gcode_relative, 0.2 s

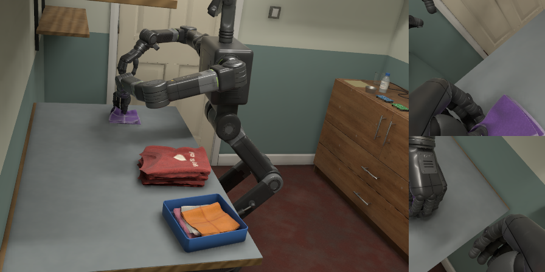R 394 -300 143, 4 3 -100, 88 47 5, 20, tips 15 29 124, 21 64 125, 4 64 125, -12 65 122, -27 66 110. L 418 -128 19, 0 -7 -100, 2 100 -7, 0, tips 17 -43 122, 22 -58 125, 4 -58 124, -13 -54 122, -27 -55 110. Base. Camera 593 1815 784, -26 -88 -40, -96 23 13

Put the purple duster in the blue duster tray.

T1 G91 G1 X0.0 Y0.0 Z0.0 A0.0 B0.0 C0.0 S20.1
T2 G91 G1 X-0.8 Y3.6 Z10.7 A0.7 B0.2 C0.3 S0.0
T2 M100 (index) 0.1 1.1 -0.2
